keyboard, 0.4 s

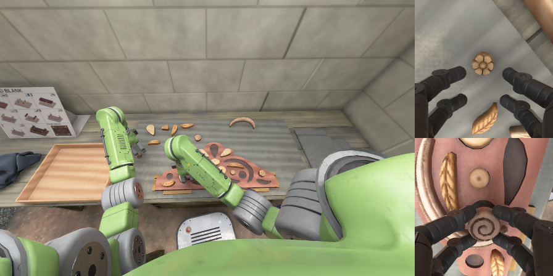R -94 655 234, 0 100 0, 19 0 -98, 17, tips 19 -16 146, 18 17 146, -18 17 146, -18 -16 146. L -381 660 372, 0 100 0, -72 0 69, 41, tips 19 28 146, 18 -28 147, -18 -28 146, -18 28 146. Base. Camera 730, 0 83 56, 100 0 0

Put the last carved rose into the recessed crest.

R> f2 w1 q1 x15 L> d1
